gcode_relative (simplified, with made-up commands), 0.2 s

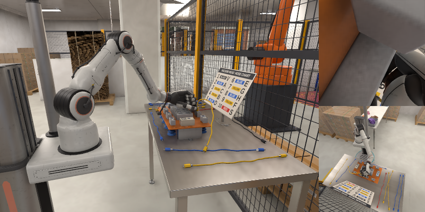R 742 256 1011, 65 -72 -24, 74 67 -5, 0, tips 23 53 155, 26 80 157, 9 64 89, -14 61 80, -31 59 72. Base. Camera 170 -780 1368, 28 92 -28, 96 -29 -1

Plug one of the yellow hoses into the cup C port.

G91 G1 X2.2 Y0.9 Z4.2
M100 (thumb) -1.9 -12.1 5.1
M100 (index) -3.0 12.9 6.0
